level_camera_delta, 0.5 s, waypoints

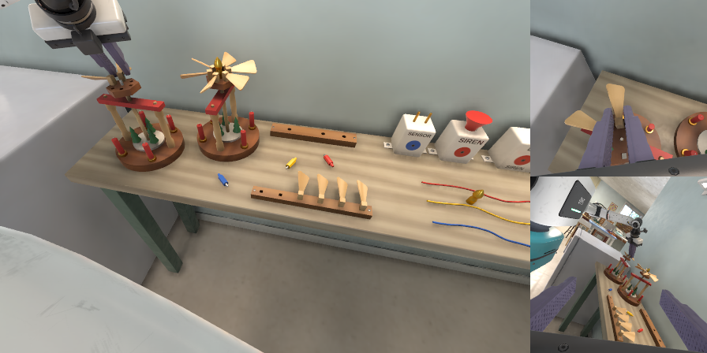R 360 203 41, -87 7 48, 41 -43 80, 128. L -333 248 545, -17 80 57, 95 -1 30, 17. Base. Head 24 49. Camera 467, 0 75 66, 100 0 0

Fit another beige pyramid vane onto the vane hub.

R500500500 L538467458500505501500 B500500500
